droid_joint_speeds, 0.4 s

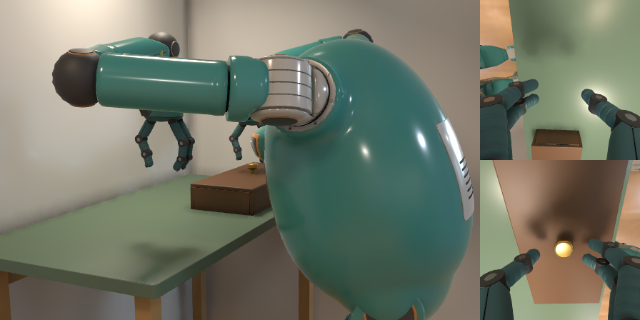R joints 121 112 -109 128 -79 73 40, 351 -382 119, 3 7 -100, -100 8 -2, 63, tips 0 -37 145, 12 47 146, -12 40 147. L joints 102 51 -60 121 -81 99 89, 374 72 171, 0 0 -100, 100 -7 0, 60, tips 0 39 145, 12 -38 146, -12 -38 146. Torso joints 441. Base. Camera -262 1208 377, 37 -91 -16, -93 -38 -1

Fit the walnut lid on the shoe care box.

[0.14, -0.15, 0.25, -0.15, 0.17, 0.43, 0.05, 0.52, 0.000, 0.000, 0.000, 0.000, -0.004, 0.000, 0.000, -0.003, 0.000, 0.00, 0.00, 0.00, 0.00, 0.00, 0.00, 0.00, 0.52, 0.000, 0.000, 0.000, 0.000, 0.000, 0.000, 0.000, 0.000, 0.000, 0.000, 0.000, 0.000, 0.000]
